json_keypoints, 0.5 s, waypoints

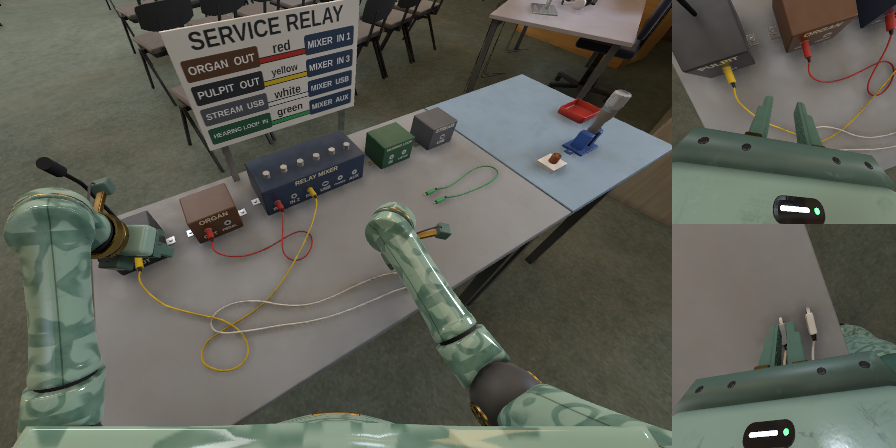R 449 -182 32, 14 -41 -90, -94 -35 1, 9. L 418 352 145, 39 -1 -92, -1 -100 1, 31. Base. Head 0 52. Camera 119 0 618, 61 0 -79, 0 -100 0
{"right": {"points": [431.4, -132.3, 140.2, 462.2, -176.6, 32.0, 435.0, -186.7, 32.3]}, "left": {"points": [371.5, 353.8, 255.6, 417.8, 327.0, 145.2, 418.3, 377.5, 144.7]}, "base": [0.0, 0.0, 0.000], "head": [0.000, 0.909]}

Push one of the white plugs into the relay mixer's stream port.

{"right": {"points": [438.5, -130.3, 138.8, 469.5, -174.5, 30.6, 441.8, -184.8, 30.9]}, "left": {"points": [371.4, 353.8, 255.7, 417.7, 326.9, 145.4, 418.3, 377.5, 144.9]}}
